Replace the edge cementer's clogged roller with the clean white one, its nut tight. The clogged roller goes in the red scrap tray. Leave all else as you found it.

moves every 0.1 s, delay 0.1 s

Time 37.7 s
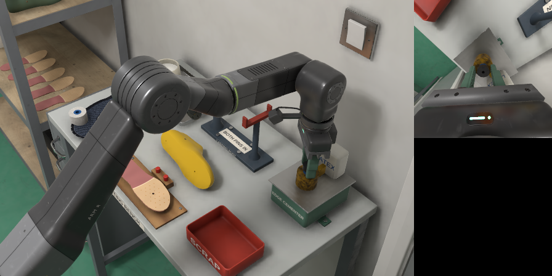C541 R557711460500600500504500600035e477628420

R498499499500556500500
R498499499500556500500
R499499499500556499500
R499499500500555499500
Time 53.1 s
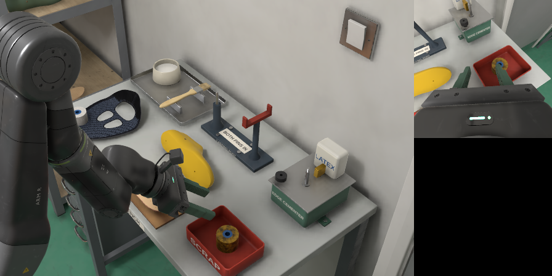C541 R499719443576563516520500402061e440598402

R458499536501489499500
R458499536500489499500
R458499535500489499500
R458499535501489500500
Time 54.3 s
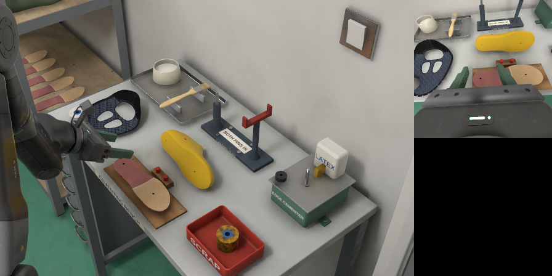C541 R445718491563559550563500422070e414602421

R458499534501489500500
R458499534501489500500
R458499534501489500500
R458499534501490499500
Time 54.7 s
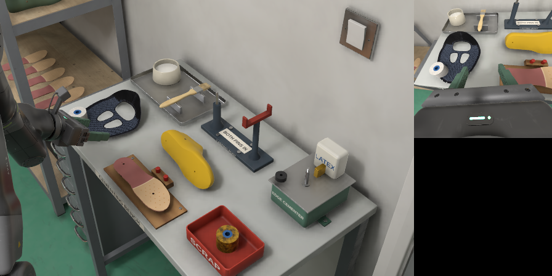C541 R427718507554558561574500433070e406605427

R458498535501490499504
R458500535501489500500
R462503534501490500500
R472512531501492500500
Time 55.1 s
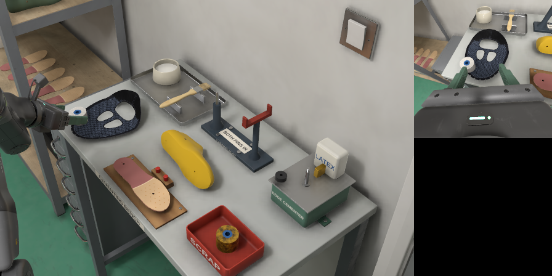C541 R409718523545557569584500445074e398610432

R484519526501494500500
R495518517
R501513509
R502506503
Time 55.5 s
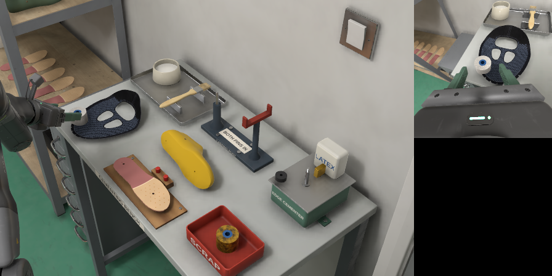C541 R403726533541556572587500451074e395617441

hold
hold
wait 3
R502498498
hold
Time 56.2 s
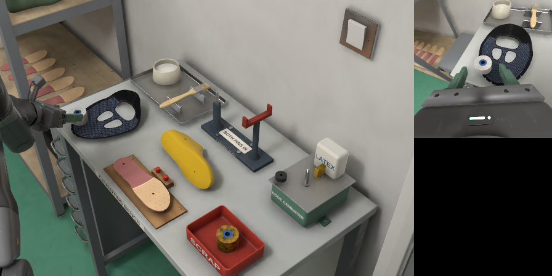C541 R404727534541556572587500451074e396619443

hold
hold
R504505505
R507512511500499500494
R508516516
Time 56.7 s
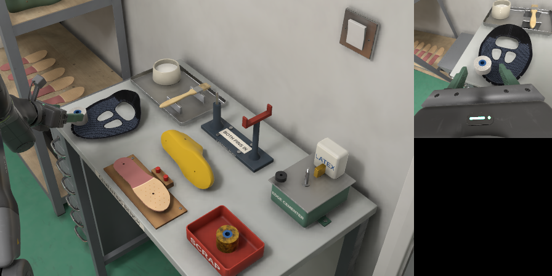C541 R404727534541556572587500451074e396619444

R508515516500500500490
R508512513
R506508509
R503504504
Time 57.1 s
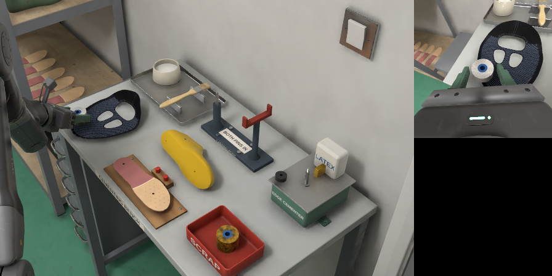C541 R408734541541556572587499451064e399626450

hold
hold
R501498499500500501479
hold
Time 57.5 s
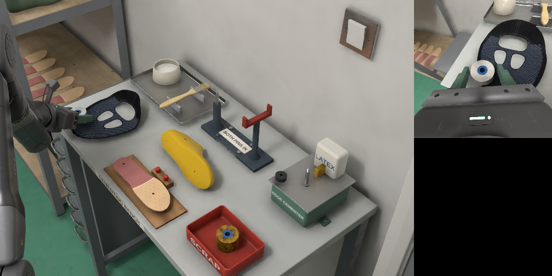C541 R409736543540556572587500451064e399627452

hold
hold
hold
R500499499
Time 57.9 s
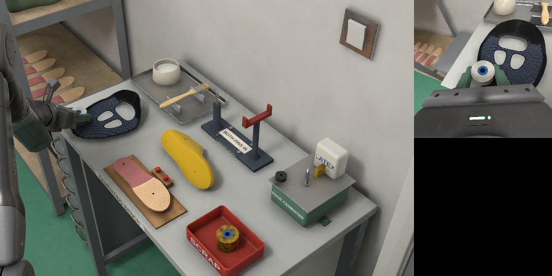C541 R409735543540557572587500451049e399627451

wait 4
R501489499
R502479498
R507470493500501500500
R515467488500503500500
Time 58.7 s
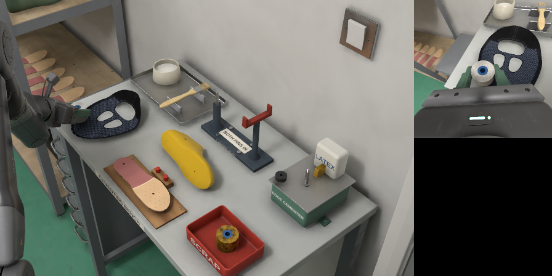C541 R409730542540557572587500451049e400624449

R528472480500505500500
R539480473500507499500
R544486470501507499500
R544487469500508500500
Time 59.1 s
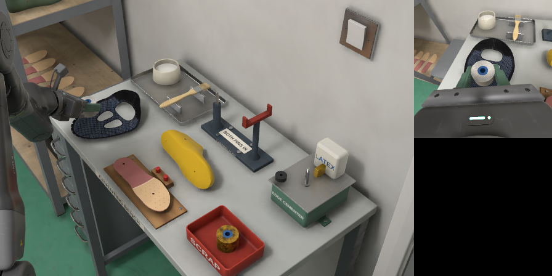C541 R422719533546556569583500445049e404615440

R544488469500508500500
R544487469500508500500
R544488469500508500500
R544488469500508500500
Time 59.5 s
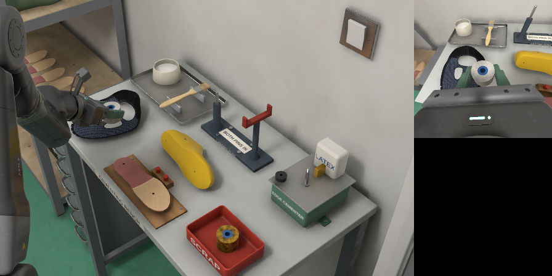C541 R441714520553557563576500435049e413608431

R544488469500508500500
R544488470500508500500
R545489471500508500500
R546490472500508500500
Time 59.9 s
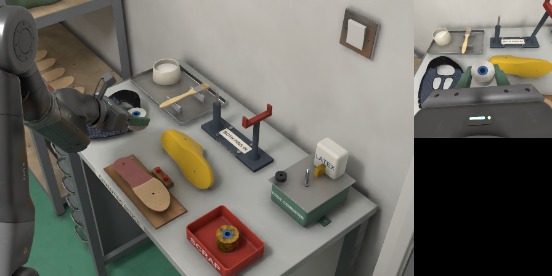C541 R460709506560557557568500427049e420603422

R546490473500508499500
R546491474500508499500
R547492474500508500500
R548492475500508500500
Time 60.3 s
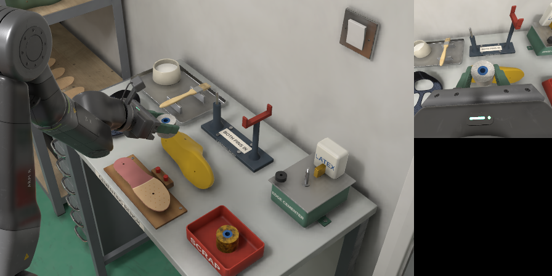C541 R480706495566556549560500420049e427600414

R548491476500508500500
R548492477500508500500
R548493478500508500500
R549494480500508499500
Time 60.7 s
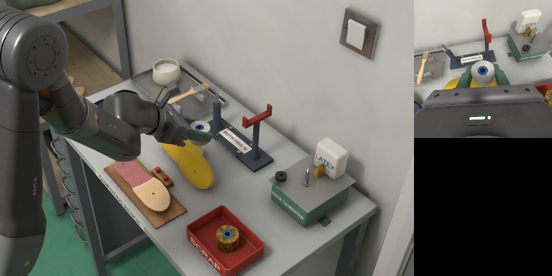C541 R500703484571557541550500413049e434599408

R549495481500508499500
R549495481500508500500
R549494481500508500500
R549494481500508500500
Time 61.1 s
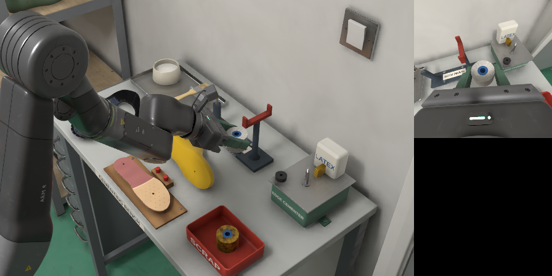C541 R522701475575557532539500408049e442600406

R549495482500508499500
R549495482500508499500
R549495482500508500500
R547496483500508500500
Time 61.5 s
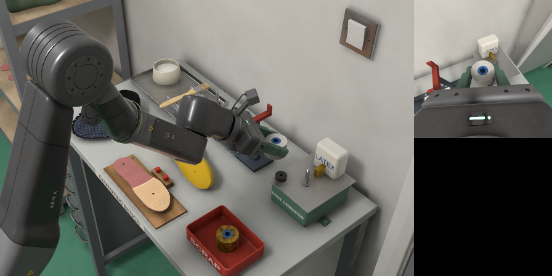C541 R544699467579557523528500404049e450603406

R539501485500506499500
R530507489500505499500
R517510493
R506511497
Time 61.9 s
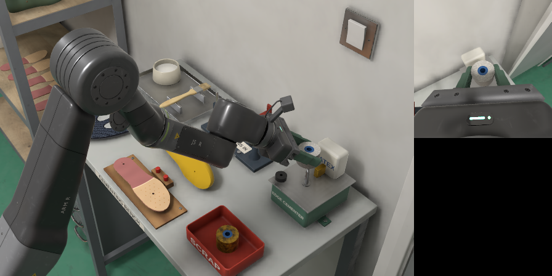C541 R560701461581557516520500402049e459608407

R500506499
hold
R498499499500501500500
hold
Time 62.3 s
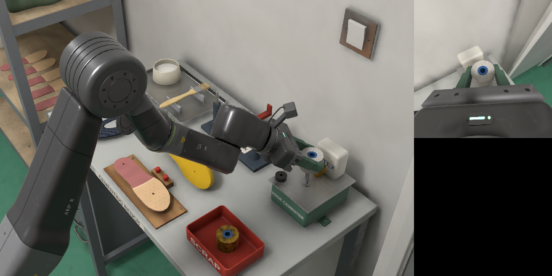C541 R561704461581557516519500402049e462610407

hold
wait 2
R498498500
R497498500
R497499500
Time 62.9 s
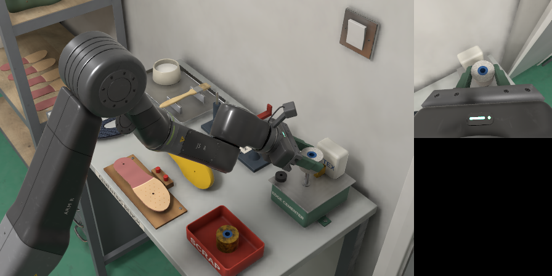C541 R561703461581557515519500402049e462610408

hold
hold
hold
R498503500
R498507499
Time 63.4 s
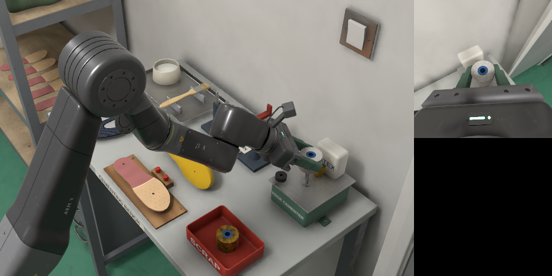C541 R560704461581557515519500402049e462610408

R498509499
R499508499
R499507499
R499506499
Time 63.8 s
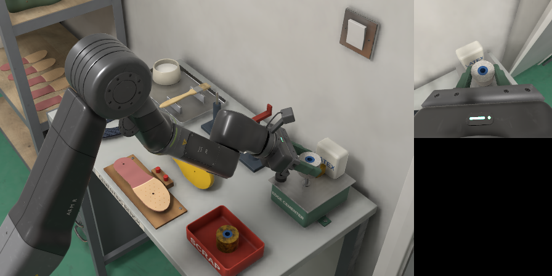C541 R560708461581557515519500402049e463611409

hold
hold
hold
R499506500
R499512500
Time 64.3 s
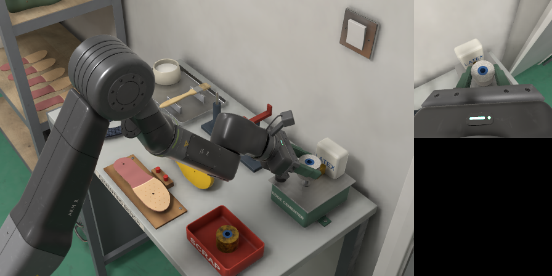C541 R560709461581557515519500402049e464612409

R499514499
R498512499
R498509499
R498507500500499500514
